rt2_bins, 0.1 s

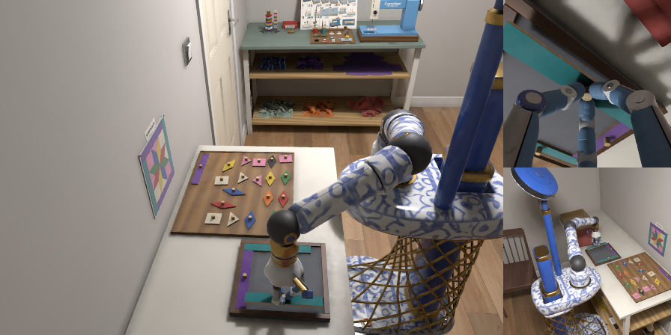R 395 452 862, 0 -5 -100, 99 13 0, 7, tips 0 -11 146, 10 5 146, -10 6 146. Base. Camera 377 1077 1717, 10 -80 -59, -99 -9 -5

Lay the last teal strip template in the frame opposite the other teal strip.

0 128 128 127 128 128 128 255 128 128 128 128 128 128 128 128 128 128 128 128
